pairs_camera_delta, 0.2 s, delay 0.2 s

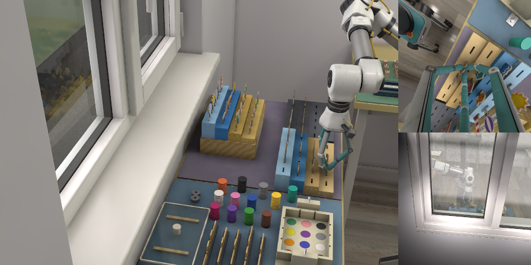R 376 101 1527, -2 83 56, -98 -13 17, 0, tips 0 -8 198, 4 3 199, -4 3 199. Base. Camera 937, 0 -84 -54

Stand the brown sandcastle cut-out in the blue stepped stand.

position x=+1 y=+5 z=+3 rotation rx=+1.2 ry=-0.8 rz=+1.3 grip=+8 thumb thumb_x=+0 thumb_y=+12 thumb_z=-5 index index_x=-16 index_y=-10 index_z=-8 middle middle_x=+15 middle_y=-9 middle_z=-8 | base forward=+0 left=+0 turn_left=+0.0
